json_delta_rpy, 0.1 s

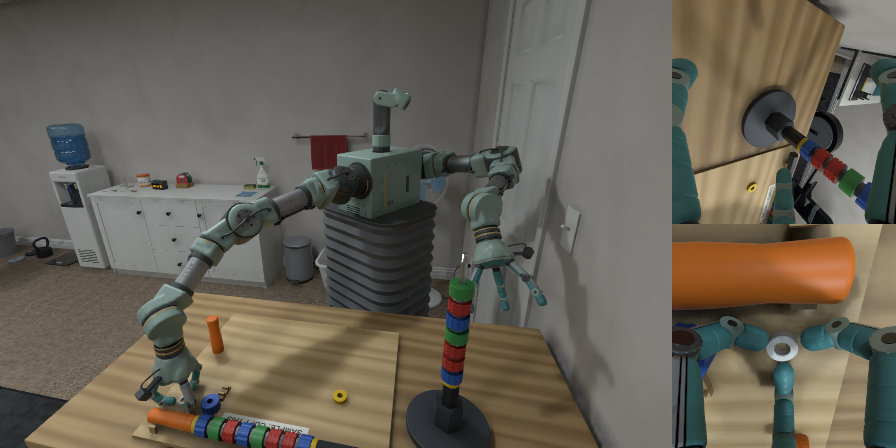R 138 -811 11, 0 0 -100, -100 -7 0, 30, tips 0 -23 133, 20 12 133, -20 12 133. L 583 -202 212, 52 -36 -78, 84 2 55, 142, tips 0 82 147, 71 -41 147, -71 -41 147. Base. Camera 841 -910 671, -72 60 -35, 65 76 -4

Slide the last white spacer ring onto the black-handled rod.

{"right": {"position": {"x": -0.3, "y": -0.1, "z": -0.6}, "grip": 0.15, "thumb": {"thumb_x": 0.0, "thumb_y": 2.0, "thumb_z": 0.0}, "index": {"index_x": -2.6, "index_y": -1.8, "index_z": 0.0}, "middle": {"middle_x": 1.5, "middle_y": -0.8, "middle_z": 0.1}}}
